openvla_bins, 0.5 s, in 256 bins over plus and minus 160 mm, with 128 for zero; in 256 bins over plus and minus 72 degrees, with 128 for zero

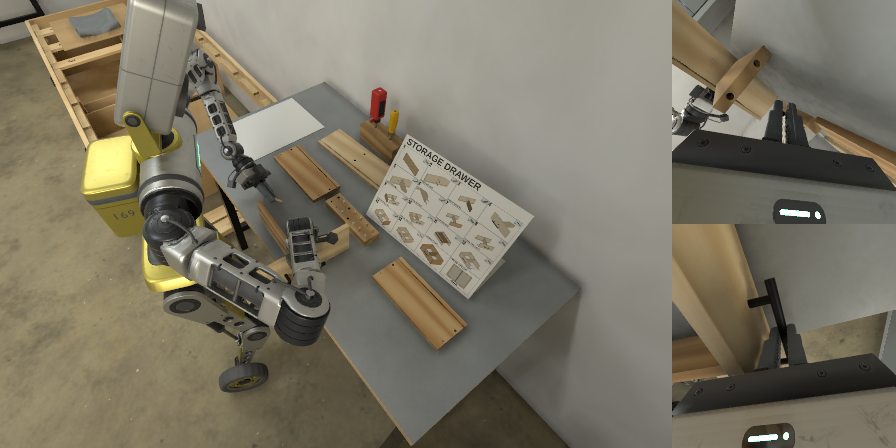R -88 140 1074, 0 60 80, 55 67 -50, 11. L -212 -86 1254, 65 76 0, 42 -36 83, 6. Base. Camera 1001, 0 -60 -80

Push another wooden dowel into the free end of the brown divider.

128 128 128 128 128 128 0 85 138 142 160 173 147 1 128 128 128
